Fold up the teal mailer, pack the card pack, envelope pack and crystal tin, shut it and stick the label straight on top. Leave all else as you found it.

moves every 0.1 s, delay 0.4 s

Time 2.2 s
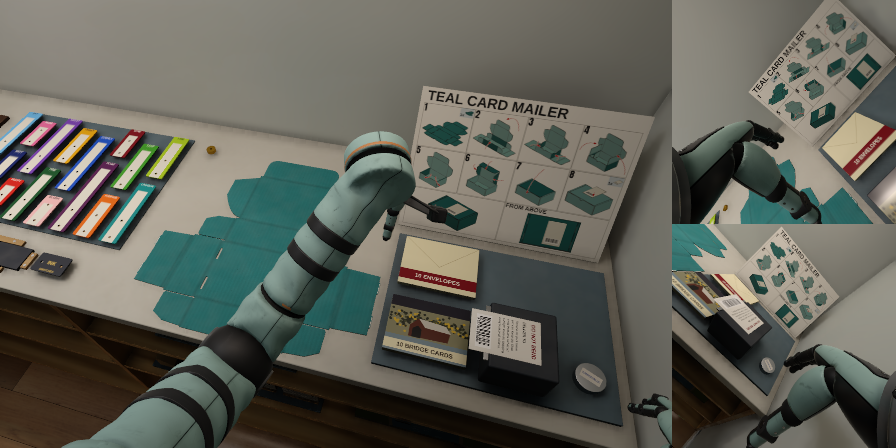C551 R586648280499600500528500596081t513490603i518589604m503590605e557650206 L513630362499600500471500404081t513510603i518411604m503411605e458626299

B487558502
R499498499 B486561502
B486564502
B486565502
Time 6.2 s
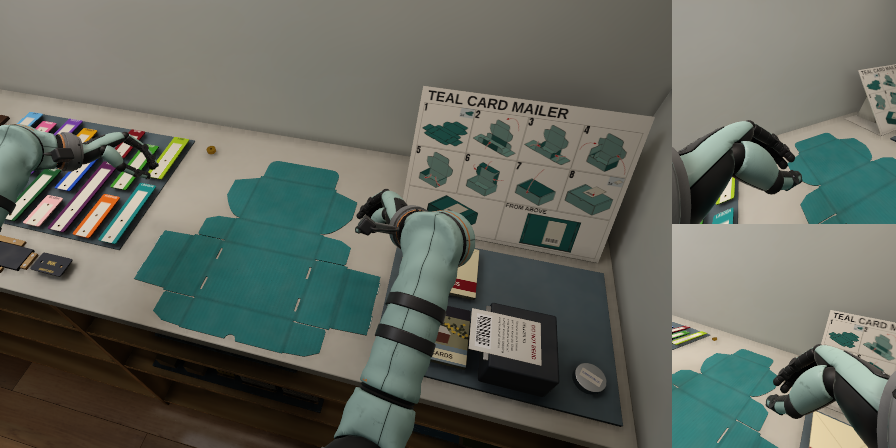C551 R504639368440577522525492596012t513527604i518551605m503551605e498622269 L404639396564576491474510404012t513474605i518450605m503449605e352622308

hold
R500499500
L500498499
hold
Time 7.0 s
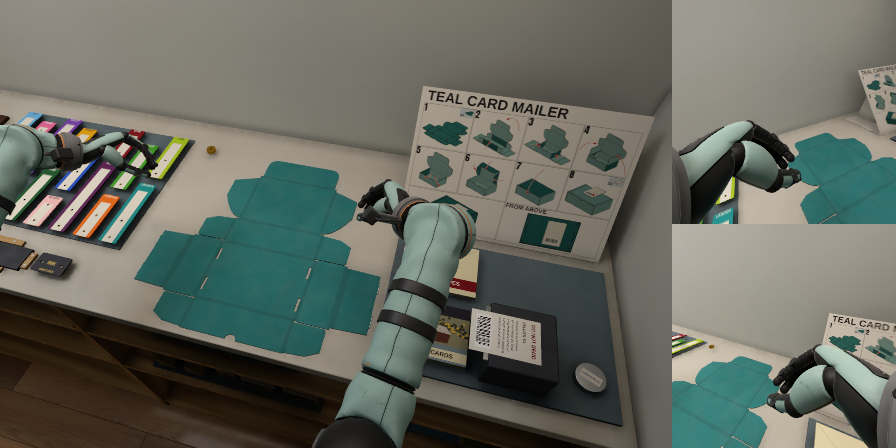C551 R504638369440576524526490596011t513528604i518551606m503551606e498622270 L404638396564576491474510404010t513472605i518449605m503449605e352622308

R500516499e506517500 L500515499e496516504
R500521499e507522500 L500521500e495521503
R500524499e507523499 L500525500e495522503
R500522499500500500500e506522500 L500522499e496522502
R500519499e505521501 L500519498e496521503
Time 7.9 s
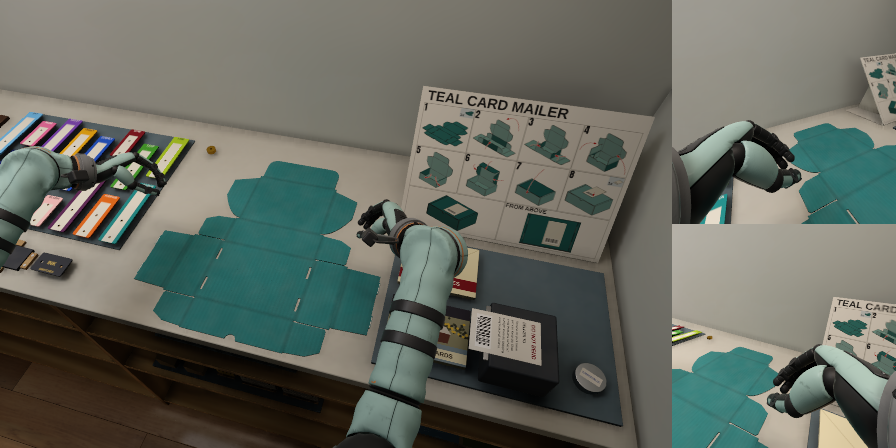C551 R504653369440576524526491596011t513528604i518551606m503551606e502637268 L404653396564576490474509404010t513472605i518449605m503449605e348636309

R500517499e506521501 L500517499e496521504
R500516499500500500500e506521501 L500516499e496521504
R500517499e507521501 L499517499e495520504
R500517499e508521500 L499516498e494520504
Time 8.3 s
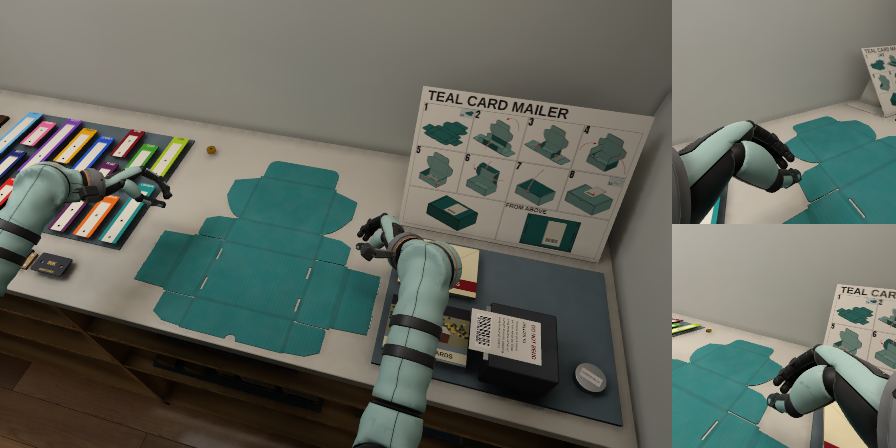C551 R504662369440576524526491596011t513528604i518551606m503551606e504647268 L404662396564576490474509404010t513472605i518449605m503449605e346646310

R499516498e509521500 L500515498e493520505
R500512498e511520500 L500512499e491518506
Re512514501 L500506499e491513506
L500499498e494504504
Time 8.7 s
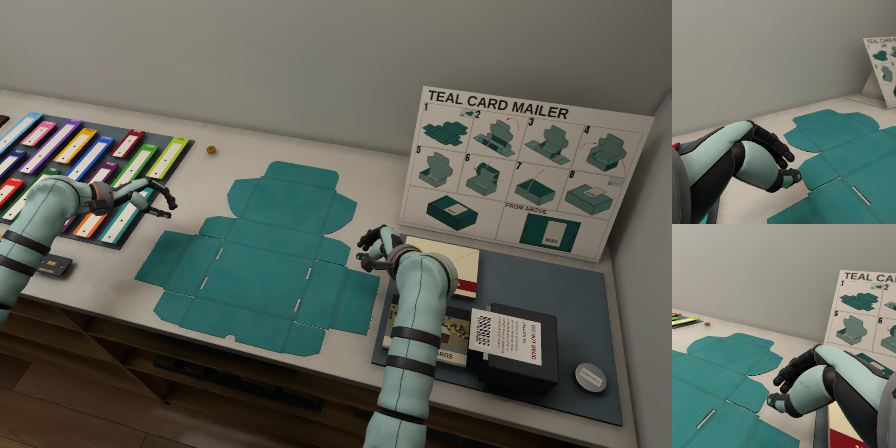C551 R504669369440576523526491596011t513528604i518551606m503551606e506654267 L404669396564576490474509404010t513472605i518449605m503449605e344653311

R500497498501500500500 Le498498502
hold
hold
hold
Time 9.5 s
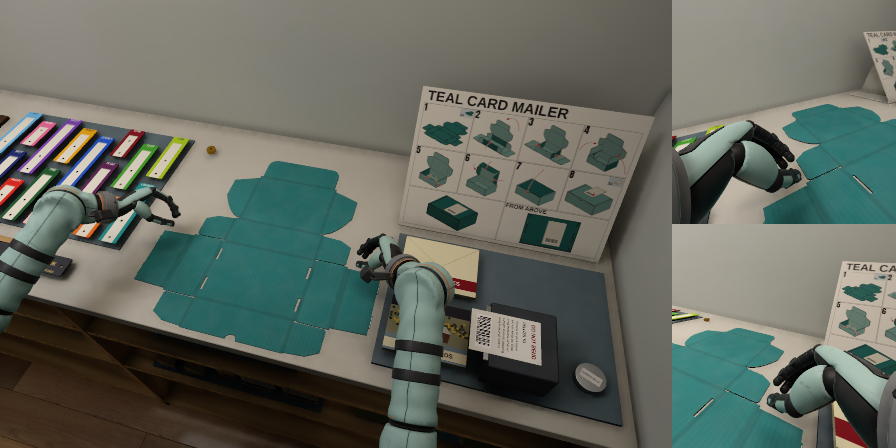C551 R504675369440576524526490596011t513528604i518551606m503551606e512664266 L404675396564576490474509404010t513472605i518449605m503449605e338661313

L499499499e484481507
Le492487506
hold
hold
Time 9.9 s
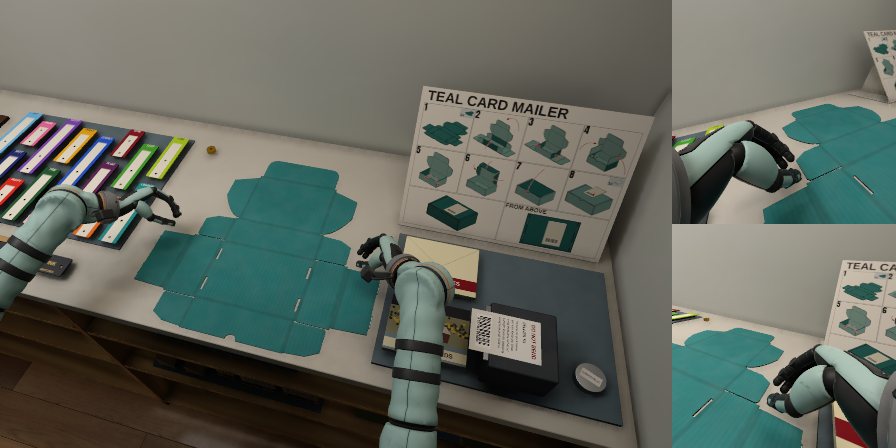C551 R504675369440576524526490596011t513528604i518551606m503551606e512663266 L404675396564576490474509404010t513472605i518449605m503449605e332655315

R500499499
hold
Re504496501
Re514491498
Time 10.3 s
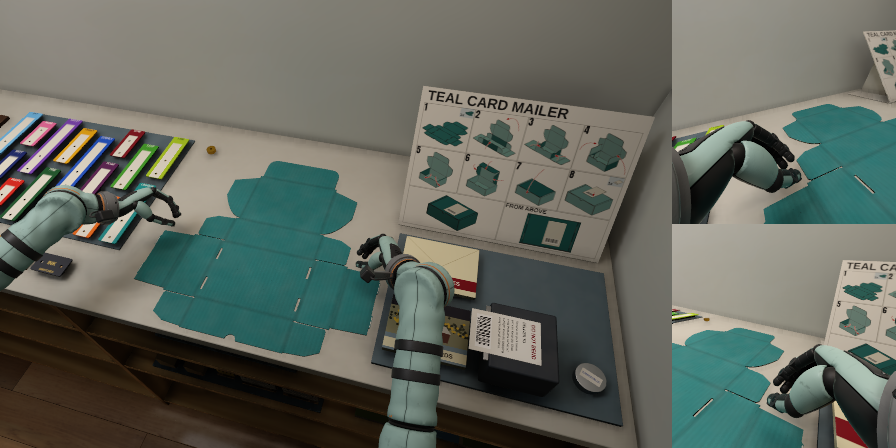C551 R504675369440576524526490596011t513528604i518551606m503551606e512663266 L404675396564576491474510404010t513472605i518449605m503449605e329651316

Re522485496
Re524481496
R500498499e523479498
Re521478499
Re514484500
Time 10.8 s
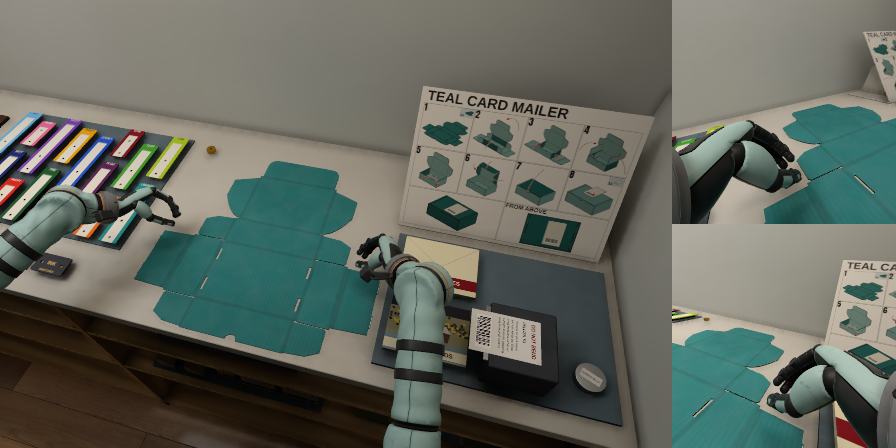C551 R504675369440576524526490596011t513528604i518551606m503551606e517660264 L404675396564576491474510404010t513472605i518449605m503449605e329651316

R501498498
hold
hold
hold
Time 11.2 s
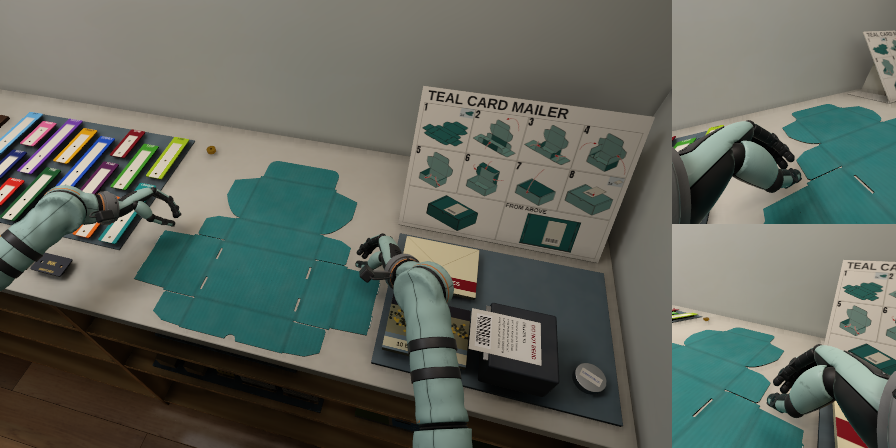C551 R504675369440576524526491596011t513528604i518551606m503551606e525653263 L404675396564576490474510404010t513472605i518449605m503449605e329651316

R500504503t500505500i500494500m500494500 L500504502t500494500i500503501m500506500
R501511507 L501511506
R502518511t500505500i500493500m500494500 L503518510t500494500i500505500m500506500
R503522512500499500500t500505500i500494499m500495499 L503522511t500495500i500507500m500506500
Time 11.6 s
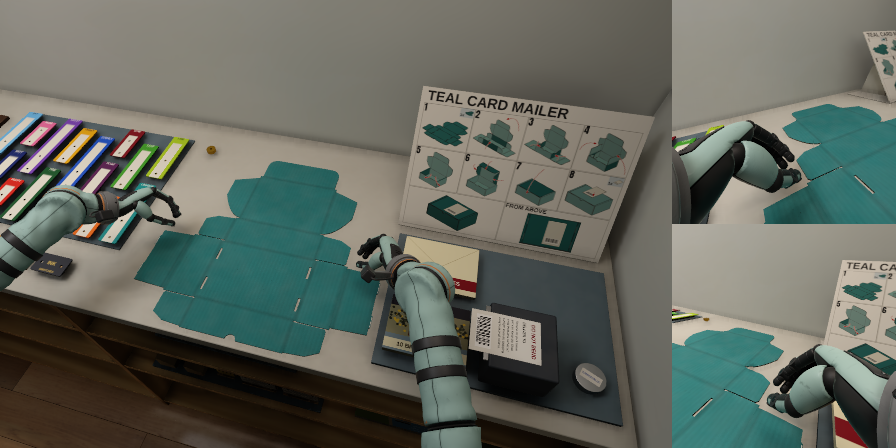C551 R504675369440576524526490596011t513528604i518551606m503551606e527651262 L404675396564576491474510404010t513472605i518449605m503449605e329651316

R502519507t500505500 L501519505t500496499i500504499m500502499
R500513499t501509497i499492497m500496498 L500513498500499500500t501484493i499511495m500506497
R498506492t503521490i498485493m501492496 L498506492t503474488i498517492m501509495
R497502487t502515494i499489496m500495498 L497501488t503478490i499515494m501507497
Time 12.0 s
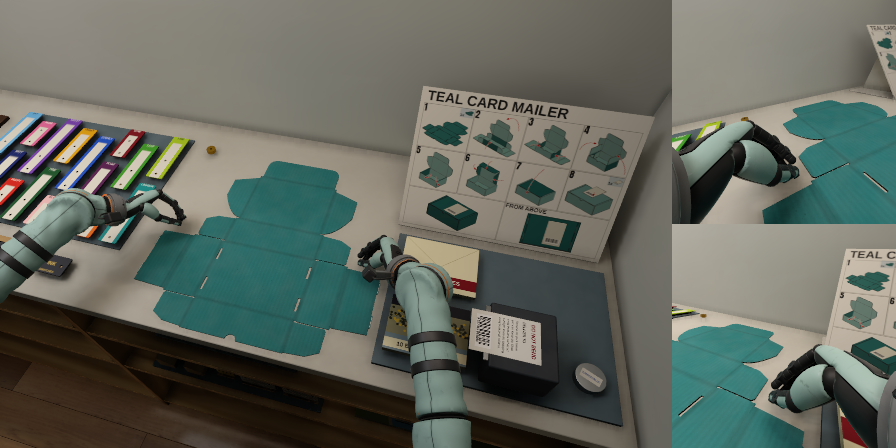C551 R505683374439576523525491596000t513533605i518544606m503544606e522653267 L405683400564576490474510404000t513466605i518454606m503456606e335653318

R496501483t501505498i499495498m500498500 L496500484t502489495i499509497m500503499
R495501480t500500499i499498499m499500500 L496499480t501499499i500503499m499500500
R495501477499500500500t500502499i499497499m500499500 L496499478499500501500t500500499i502503499m499500500
R494501475498500500500t501503499 L495500477498501501500m499500500
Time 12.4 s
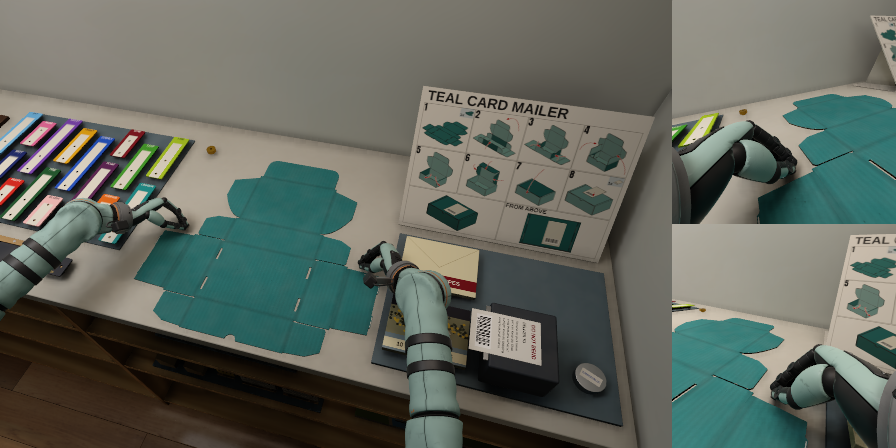C551 R505687372439576524525490596000t512538604i519542605m504541604e522655265 L404687398564576491475510404000t512460603i517456606m505459604e334656315

R494501474497500501500 L494500475497501500500i500502499
R494501474496500501500m500498500 L494500474497500500500
R493501473496500501500 L494500474496500501500t500498499
R493501473496499501500i500498499 L495500474496501501500
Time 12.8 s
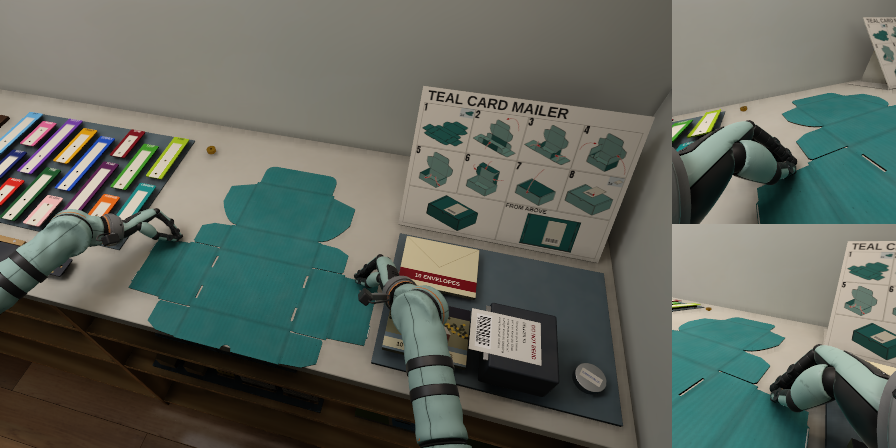C551 R503687364440576524526491596000t512534604i518540605m503541604e525657259 L402687391564577491475509404000t512462603i518455606m503458605e328657311

R493501473496499501500i500499500m501500500 L495500474496501501500
R493500475496500501500i500498499m500499500 L495500478495501500500
R489492482497500503500t500504498 L501496498495500498500m501501500
R483484490499499505500 L507493521495500495500
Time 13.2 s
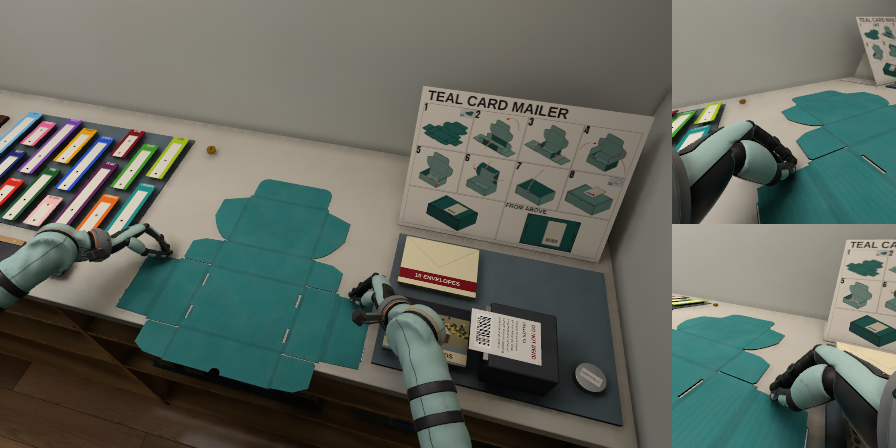C551 R500687353439577521526495596000t512534604i518541605m503540604e529658249 L399687380563577487475505403000t512462603i518455606m503458605e320657306

R471487486501499508500t500503499i500501501m500501500 L511494534493499490500
R459494478502500511500m500501500 L514497537490498486500
R454497473502500513500t500504499 L516500535488498483500
R452498471502500514500t500503499 L516501532488498482500
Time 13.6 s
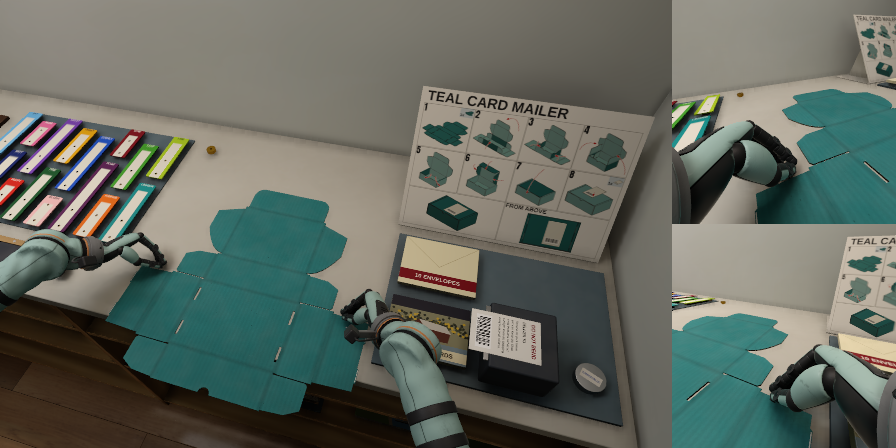C551 R495684344437575517526500596000t512534604i519540605m503540605e532657242 L399686376564575482474499403000t512462603i518455606m503458605e316657303

R452499471502500514500m500499500 L514502524491498485500
R453500472502500513500t500503499 L511502515494498490500
R455502475502499512500i499498499e470526481 L507501507
R460504479501499510500 L504499501499499499500
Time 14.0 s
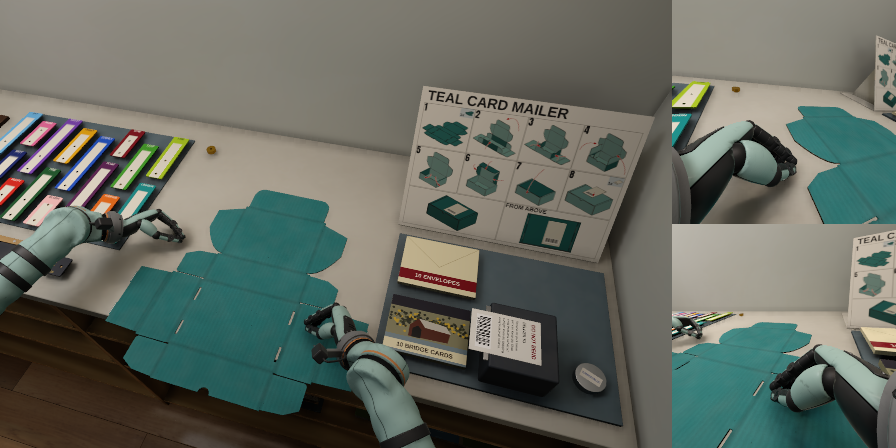C551 R474682334423561520527502596000t512535604i519542606m503541605e526665233 L407685393581551471474486404000t512463603i518455606m504458605e336656316

R470508485501500506500 L503499498
R480511491 L503499498
R490512495 L503499499
R497510498 L505499498
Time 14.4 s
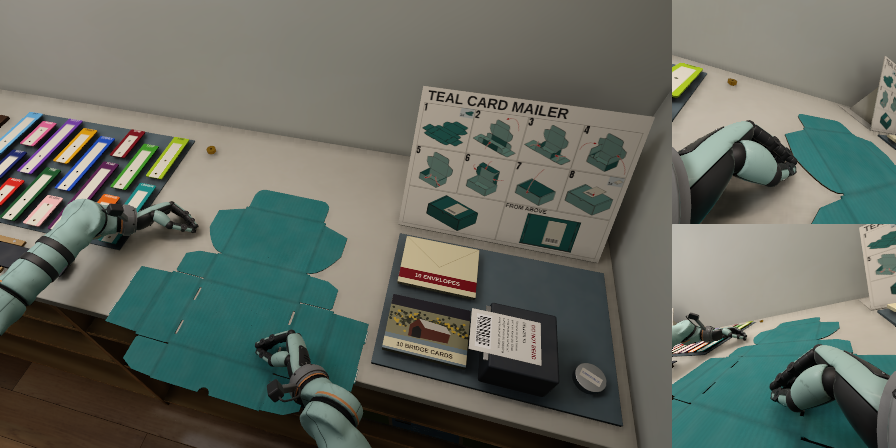C551 R454683324414546522526503596000t512535604i518542605m503541605e513677225 L411686397585542469474482405000t512463603i518455606m504458605e345655319

R499508498t501503499 L511499496
L517499495
R500502500 L524498494501499499500
R500500501 L529499492501498498500
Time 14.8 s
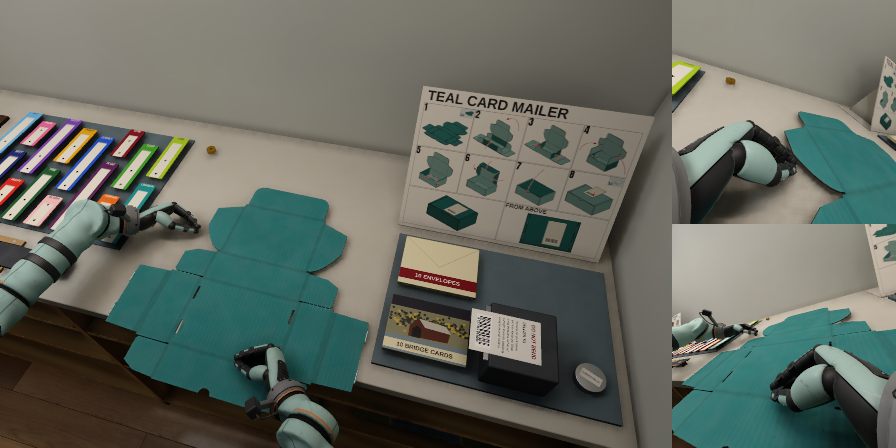C551 R448687322413544522526503596000t512535604i518542605m503540605e508680222 L413686397586542469474482405000t512463603i518455606m504458605e345655319

R500495502 L527499493501495495500
R498490504500502501500 L522498494501493492500
R491488511502512501500m500501500 L512498496501495494500
R485490517504523500500
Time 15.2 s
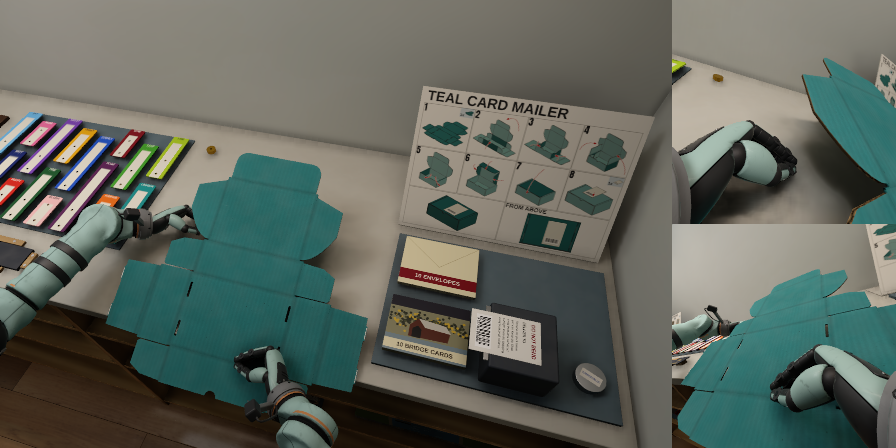C551 R448688322413544522526503596000t512535604i518542605m504539604e508680222 L423686394587541471476483404000t512463603i518455606m504458605e349658318

R484494520504529499500e412520490
R484500520504529499500e423508495
R489505514503519500500e452502498 Li500503499
R496508507502508500500e481500500
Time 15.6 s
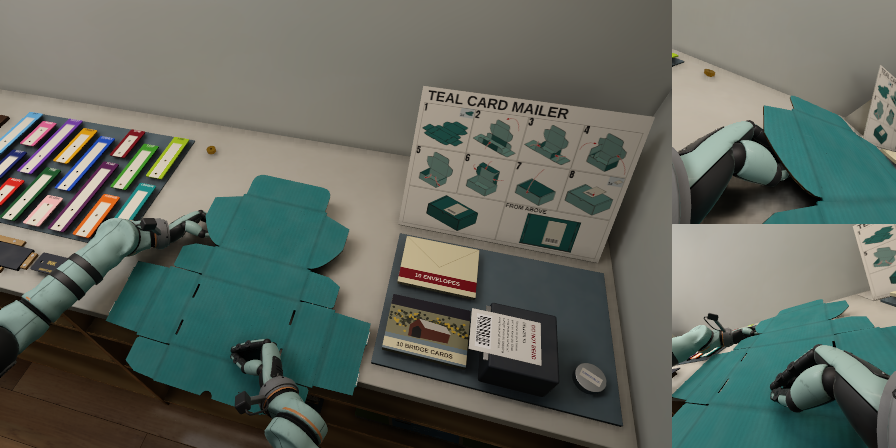C551 R446684326416543534538501593000t512535604i518542605m503541605e501683222 L429686393591534477481486403000t512463603i518455606m504458605e350661315

R500508502e498500501
R500509500e504500501 Lt501488495i499509496m500504498
R500509500e504500501 Lt503480490i498514493m500507496
Lt504476487i498517491m501508495
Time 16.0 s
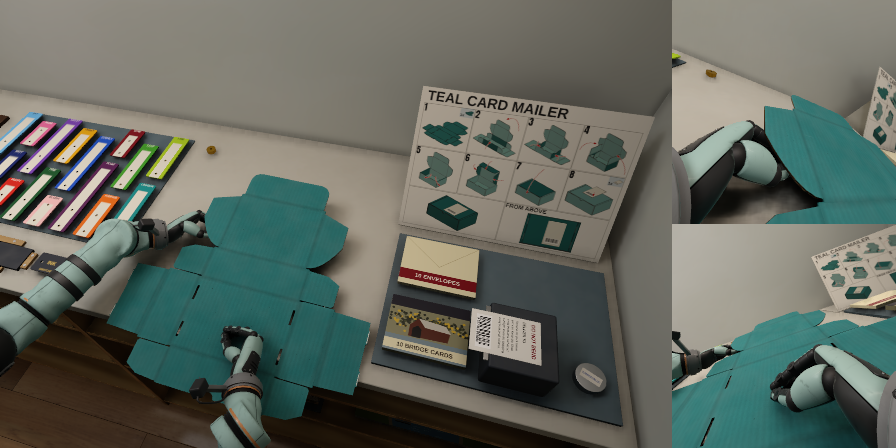C551 R441685335433540562566497575000t512535604i518542605m504539604e470688220 L429686393591534477481486403000t512463603i518456605m504458605e350661315

Lt505474486i498518491m501509495
Lt506472483i499520489m501510494
L501497500t506469480i498522487m499512493
L504492501500503499500t506469480
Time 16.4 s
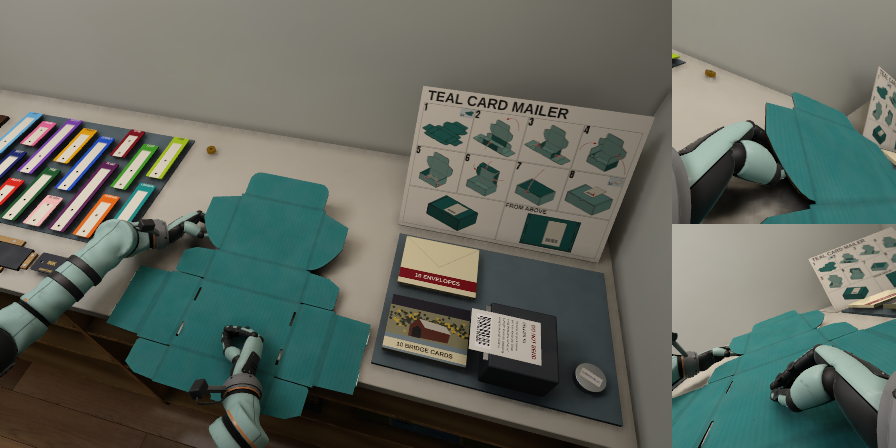C551 R441686335433539563567496574000t512535604i518542605m504539603e471688220 L429686392591534477481486403000t511460602i517458604m503459605e351661315

L506486500500508498500t505476485i499515491m500510494
L505474494499515497500t503484491i499509495m501507496
L501465486498520497500t502493496i500504499m500504498
L497463477499520500500t500500499i502499501m498502500
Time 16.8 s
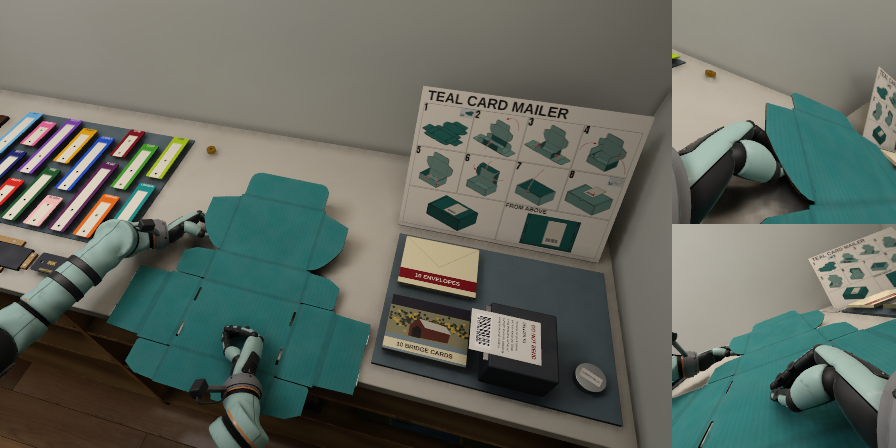C551 R441686335433540563567496574000t512535604i518542605m504539603e471688221 L429685393591533476479486403000t511457602i518461603m503458605e351661316

L495466470499518503500t503488494i501508497m501506498
Rm499503502 L495476463498516508500t505477485i498517490m502510494
L497487458497514513500t505473481i496519488m502512493
L499499457499513519500t504477483i497515490
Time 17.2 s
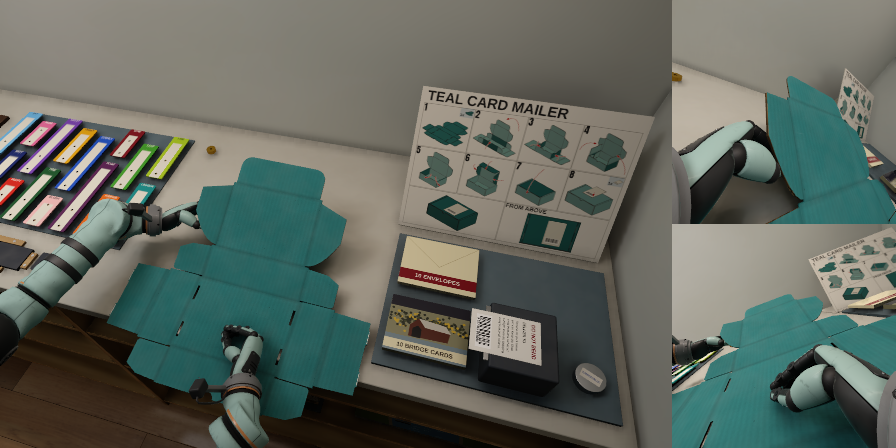C551 R441685335433539563567496574000t513535604i518542605m504538602e471688221 L429672386583530453455486412000t511457601i518459605m502458605e351655320

L502509459501513524500t505479485i499515490
L508519465503511528500t505480486i499514491
L512526473506508530500t505483490i499511494m501509495
L511524481508505525500t504486492i499509495m500507496
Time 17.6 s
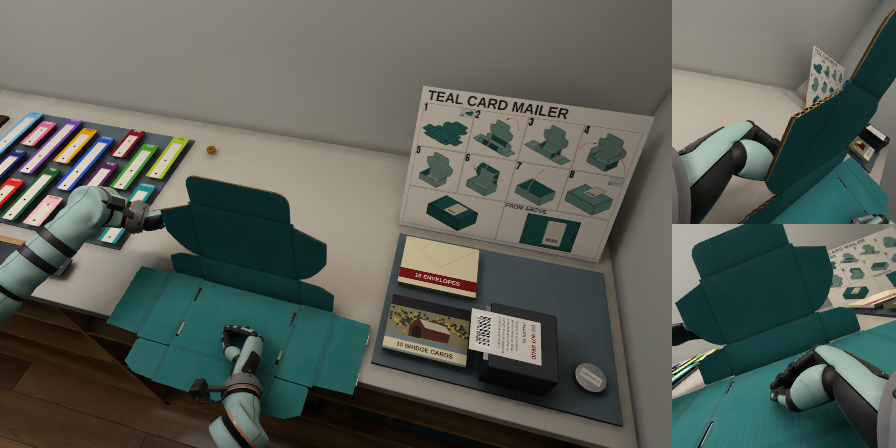C551 R441686335433540562567496574000t513535604i518542605m504539602e471688221 L426666371567540438442476422000t512451598i517465602m504460604e342653320

L507518487508503518500t504489494i499508496m501506497
L503513492504502509500t505489494
L502509494501501503500t504491495i500508495m500499502
L501507495t502498500i500503498m499495505
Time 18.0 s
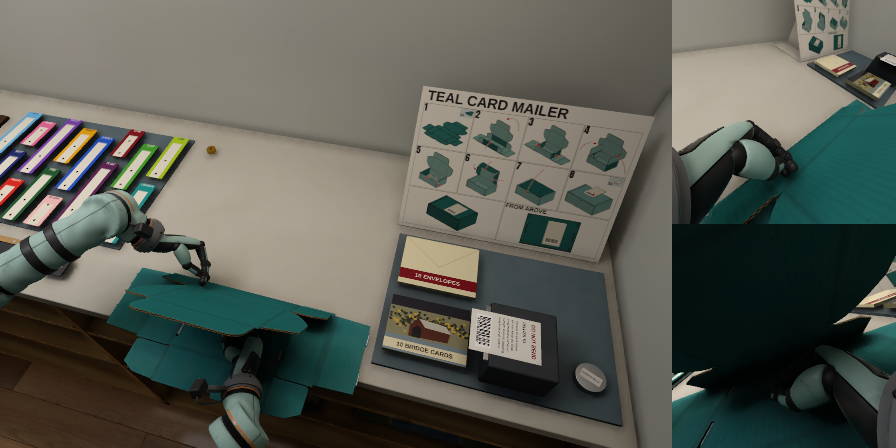C551 R441686335433540562567496574000t512535604i518542605m504539602e471688221 L429678356533569436447457427000t510449598i517464602m503462602e341645325

Lt501506504i501498499m499492506
Lt501510506i503494501m498490507
Lt500510504i502495500
Lt501504502i500500499m498492507
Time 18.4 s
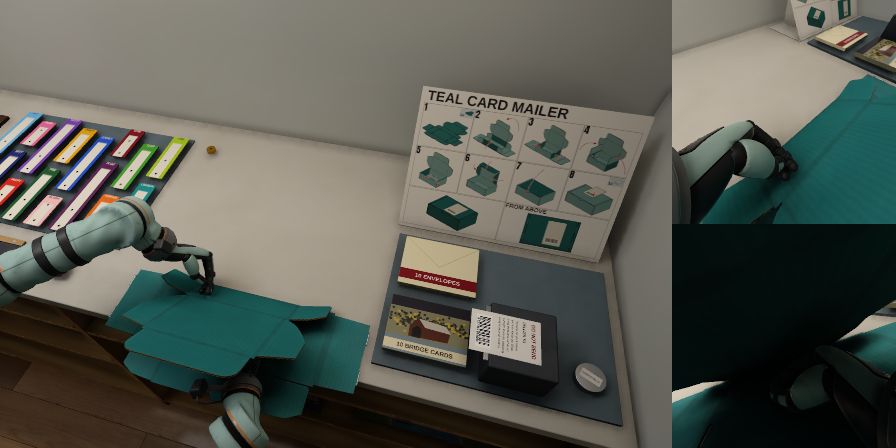C551 R441686335433540562567496574000t513535604i518542605m504538602e471688220 L429681355525575439450456425000t510450599i517464602m504467597e343643326

Lt502493495i498509496m499496505
L500505496t505480485i498516492m499500503
L500505496m500500503
Li498511494
Lt505488491i499513493
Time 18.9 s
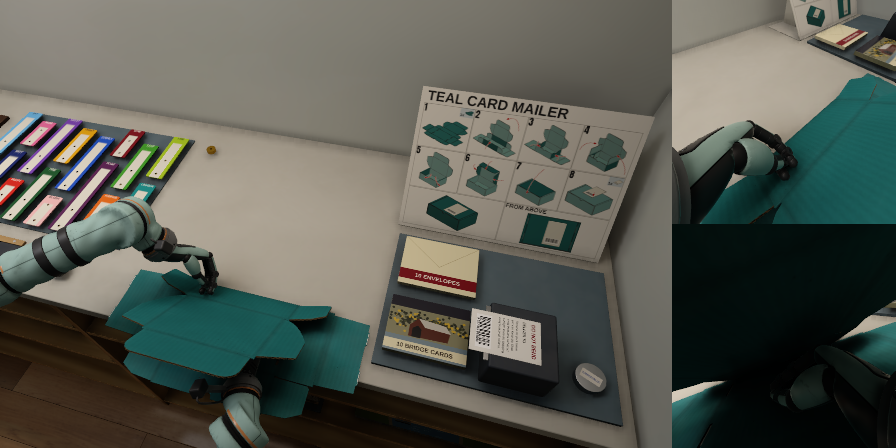C551 R441686335433540562567496574000t513535604i518542605m504538602e471688220 L429681355525575439450456426000t512450601i519461601m504467596e343644326

L501504496t506489491i499513493m499499504
Li499513493
Lt506488491
L500504496t504493497i500509495m499496505
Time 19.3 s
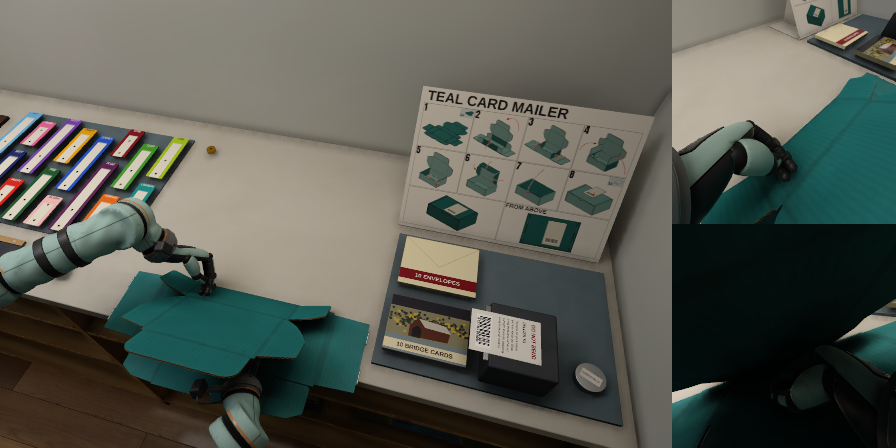C551 R441686335433540562567496574000t513535604i518542605m504537601e471688220 L429681354525575439450456426000t511443595i517465600m505469596e343644326

Rt501503498 Lt502499501i501505497m499493506
Lt501506504i501500499m498491506
Rt500503499 Lt502512507i503495501m497489507
Rt500503499 Lt502516507i504493502m496489507
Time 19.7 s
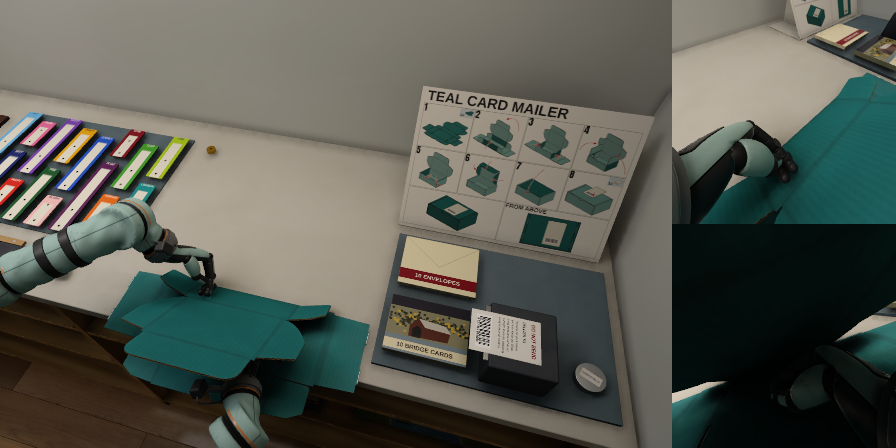C551 R441686335433540562567496574000t513535604i518542605m504537601e471688220 L429681354525575439450456426000t512443595i517466601m504470596e343644326

Lt500515507
Ri500497499 Lt499514506m496489508
Li502495501
Lt498514505
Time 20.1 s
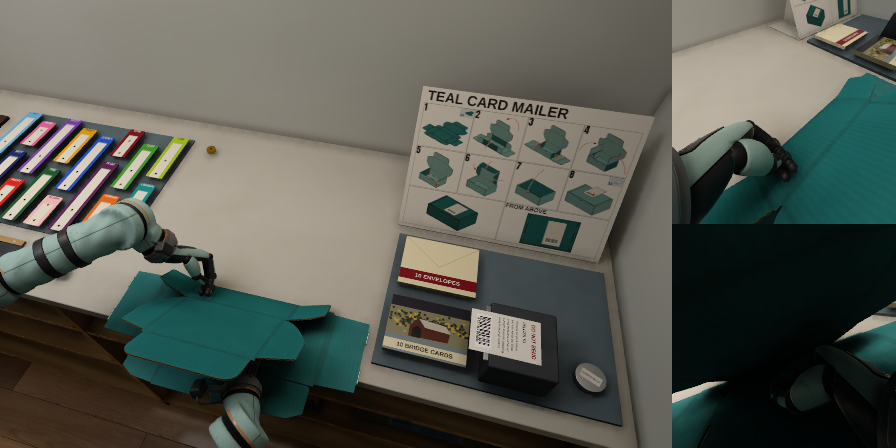C551 R441686335433540562567496574000t513534603i518542605m504537601e471688220 L429681354525575439450456426000t511446598i518464600m505469596e343644326

Li502496501
Lt500500501i500505498m497492506
Lt502487492i498514494m497496505
Lt504481485i497517492m498499504
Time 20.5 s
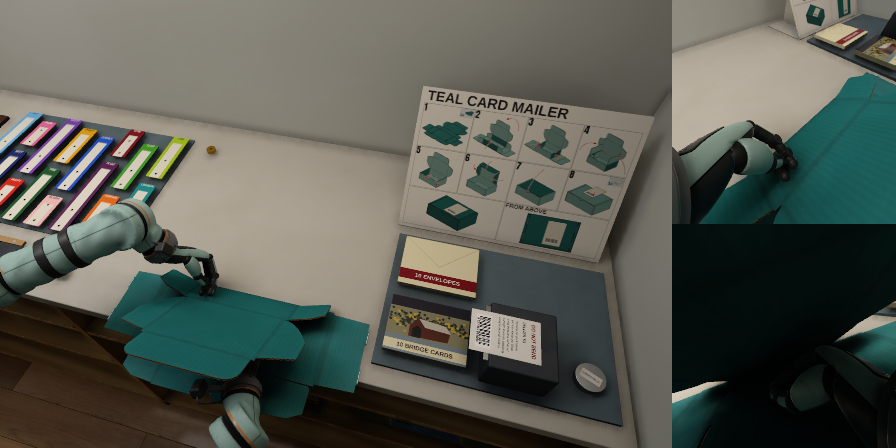C551 R441686335433540562567496574000t513534603i519542605m504537601e471688220 L429681354525575439450456426000t511448600i520460601m505469595e343644326

Lt503487490i498511495m498497505
Lt506486488i500515492m499499504
hold
Lt506487490
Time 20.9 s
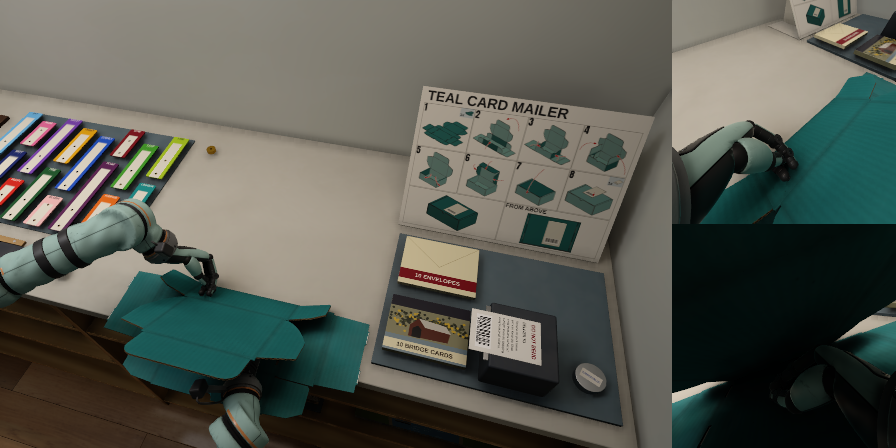C551 R441686335433540562567496574000t513534603i519542605m504537601e471688220 L429681354525575439450456425000t511445598i518464600m505469595e343644326

Li499513492
Lt505487490i499514492
Lt503490493i500512493m500496505
Lt502495498i500508495m499494505
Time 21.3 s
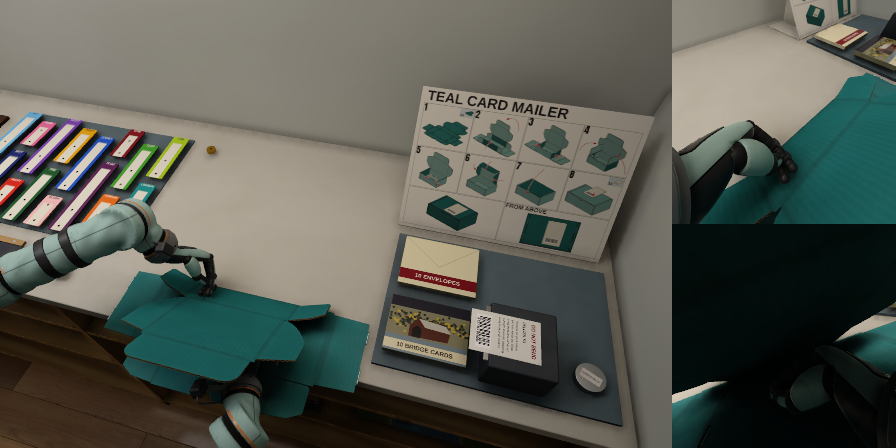C551 R441686335433540562567497574000t513534603i519542605m504537601e471688220 L430681354525575439450456426000t512443596i517466601m503471595e343644326

Lt501502503i501503497m498492505
Lt501510507i502498500m496490506
Lt500516508i502493503m496489507
Lt499517507i501492504
Lt500512504i500496503m497490508
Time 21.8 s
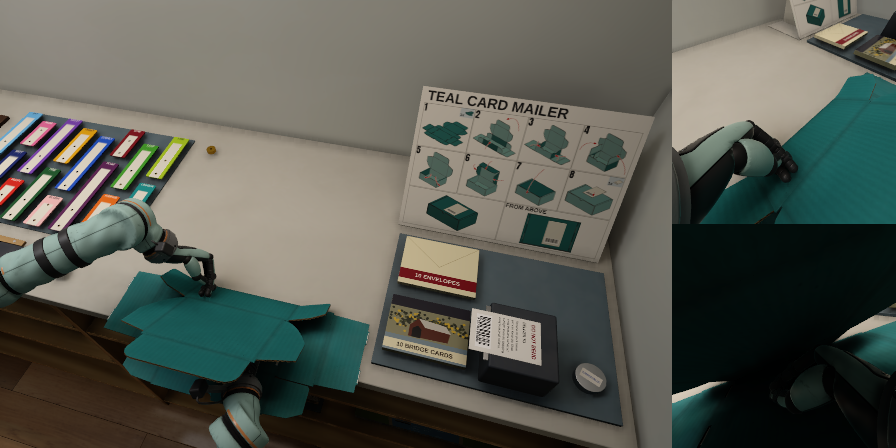C551 R441686335433540562567497574000t513534603i519542605m504537601e471688220 L429681354525575439450456426000t510444596i517465601m505470596e343644326

Lt501504501i500501500m497492507
R501506500 Lt501502500i499503500m498493507
hold
Lt505482485i497516491m499500503
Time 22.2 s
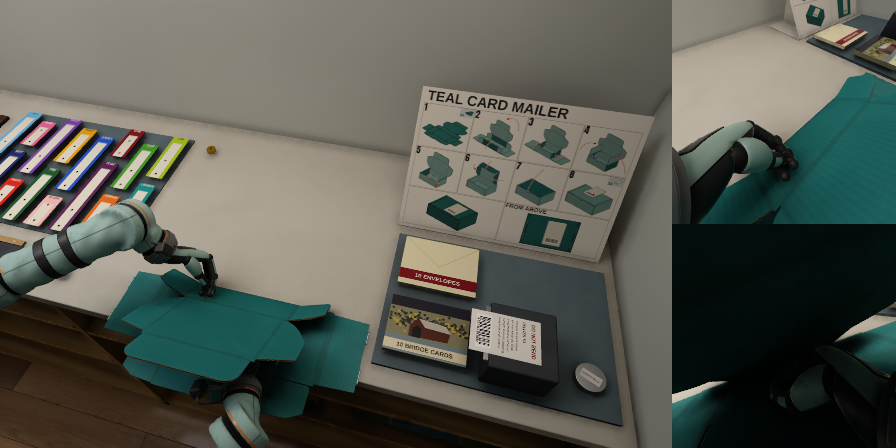C551 R441686335433540562567496574000t513534603i519542605m504537601e471688221 L429681354525575439450456425000t511448600i519462602m505468596e343644325

Lt504486489i498513492m499498503
Lt505487490i497515492m500498504
Lt505486489i498517490m500499503
Rm499505504 Lt504488492i499514491m500498503
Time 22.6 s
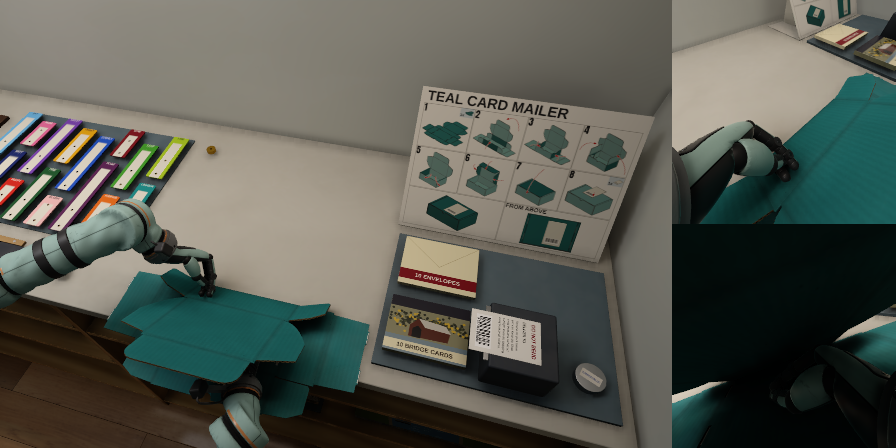C551 R441686335433540562567496574000t513534603i519542605m504537601e471688221 L429681354525575439450456425000t512448599i519463603m505469597e343644325

Lt502494498i500510493m499495504
Lt501501503i500505496m498493505
Lt500508506i502499499m497490506
Lt501514507i504495501m496489506
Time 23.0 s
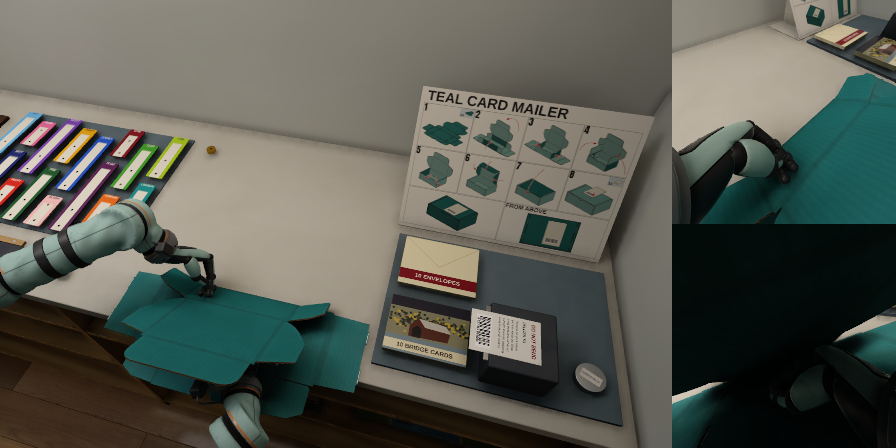C551 R441686335433540562567497574000t513534603i519542605m504536601e471688221 L429681354525575439450456425000t512445596i517465602m503470596e343644326

Lt501517506i505494501m496489506
hold
Lt500510504i501499500m496491507
Lt501492497i498511496m497496505
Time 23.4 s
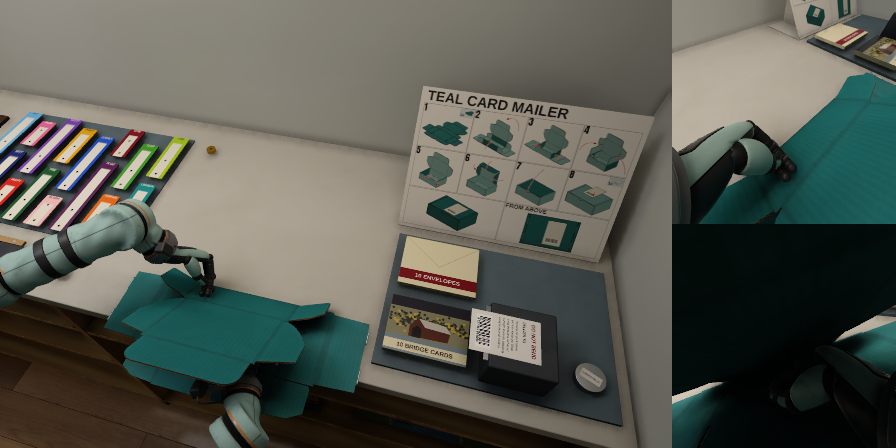C551 R441686335433540562567496574000t513534603i519542605m504536602e471688221 L429681354525575439450456426000t510446599i517464601m505469596e343644325

Lt503481487i497518491m498500503
Lt504484488i499516492m498498504
Lt504494496i502509496m498496504
Lt503496497i501508497m499495505
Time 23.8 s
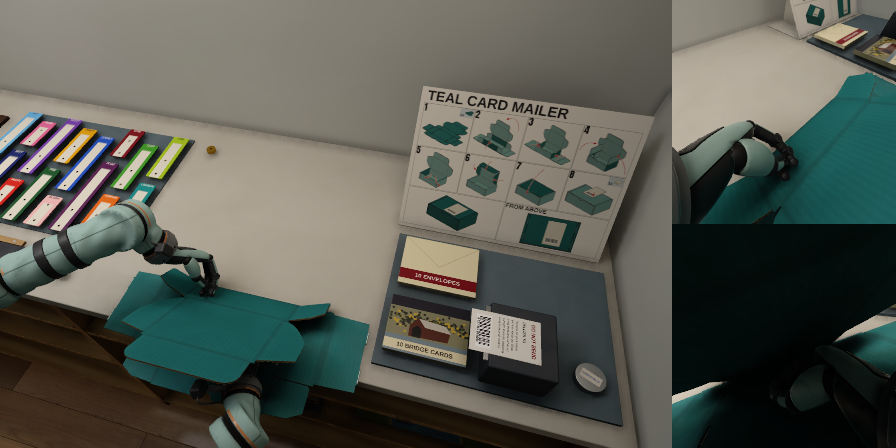C551 R441686335433540562567496574000t513534603i519542605m504536602e471688221 L429682354525575439450456425000t512449600i520461601m505468596e343644325

Rt501503499 Lt507483487i500516491m499500502
hold
Lt507483487i500516491m500501502
Lt506485488
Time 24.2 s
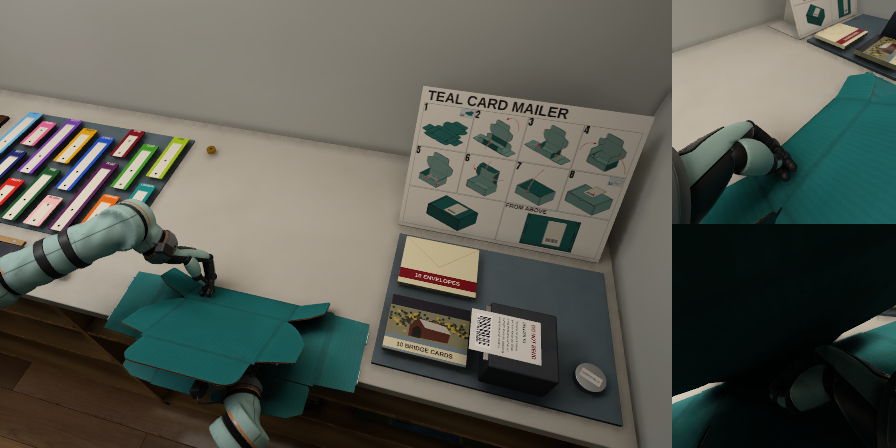C551 R441686335433540562567497574000t513534603i519542605m504536601e471688220 L429682354525575439450456425000t509447598i515464601m505468597e343644325

Lt503490494i499512493m500498504
Lt502498500i500506496m498495504
Lt501505504i502501498m498492505
Lt501511506i503496500m497490506
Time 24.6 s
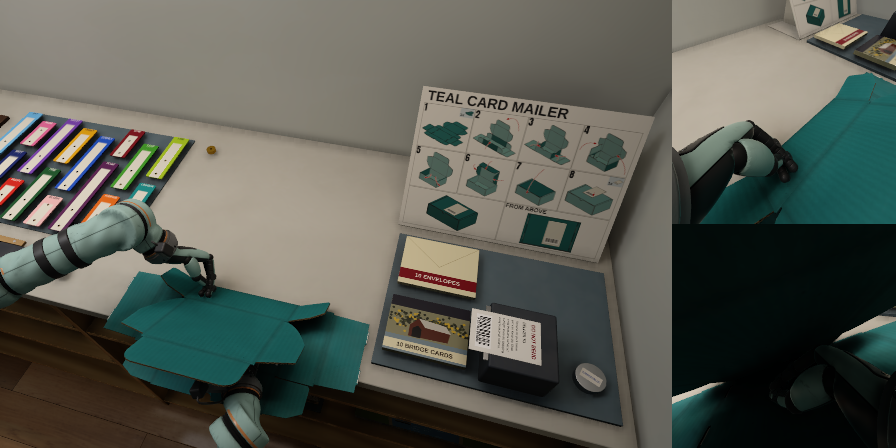C551 R441686335433540562567497574000t513534603i519542605m504536601e471688220 L429682354525575439450456425000t511446597i517465602m504469597e343644325

Lt501513506i503496500m497490506
Li501496500m497490507
Lt500509504i500498501m497491507
Lt501496498i499506498m498495505
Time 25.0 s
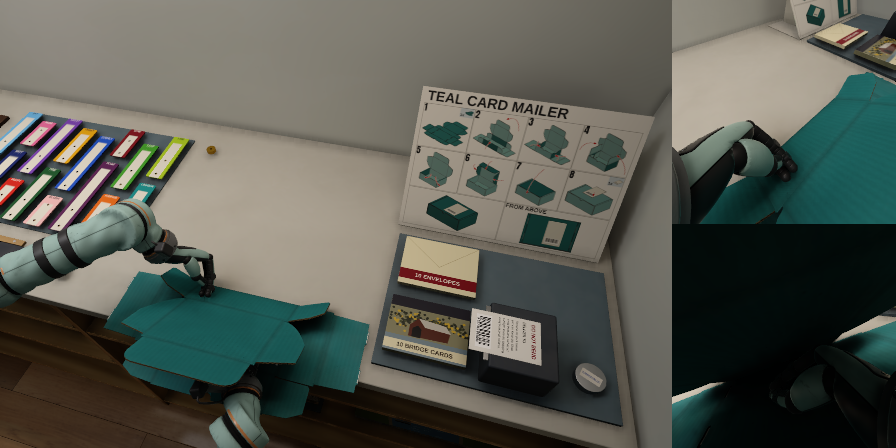C551 R441686335433540562567496574000t513534603i519542605m504536601e471688220 L429682354525575439450456426000t511447599i518464601m505468597e343644325

Lt503487491i498513495m498498504
Lt502495497i497506498m498495506
Lt501504502i499500501m498493507
Lt506485487i498515491m499500502
